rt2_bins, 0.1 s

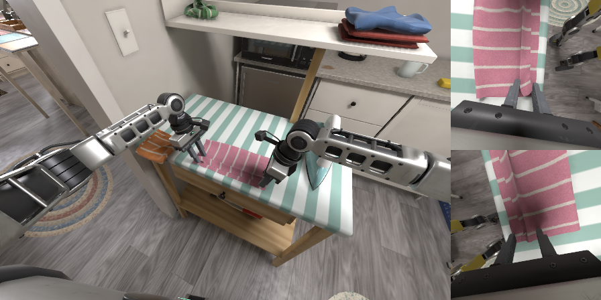R 426 -71 885, 3 25 -97, 95 -30 -5, 42. L 482 160 885, -10 -32 -94, -90 43 -5, 25. Base. Head 9 49. Camera 117 12 1354, 65 10 -75, 15 -99 0

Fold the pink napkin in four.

0 125 129 128 128 128 128 128 127 129 128 128 128 128 179 128 128 128 128 128
